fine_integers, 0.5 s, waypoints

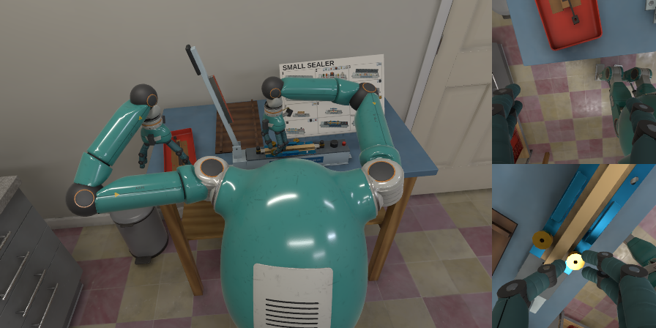R 359 68 99, -1 1 -100, -68 -73 1, 19, tips 0 -19 146, 12 17 147, -12 17 146. L 183 404 174, 0 0 -100, 0 -100 0, 126, tips 0 75 145, 12 -74 147, -12 -74 147. Base. Camera -548 11 826, 74 13 -66, 11 -99 -8
35854,6753,9944,-29210,11560,239,1903,0,-1886,14584,1151,1745,14680,-1152,1709,14622,18343,40394,17410,31409,8,13,12610,0,7512,14545,1151,-7404,14655,-1152,-7405,14655,0,0,0

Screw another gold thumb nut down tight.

35840,6775,8981,-31197,3515,297,1182,0,-1466,14583,1152,1329,14680,-1151,1408,14624,18356,40365,17348,31412,6,-4,12610,0,7513,14545,1151,-7404,14655,-1151,-7405,14655,-10,8,1
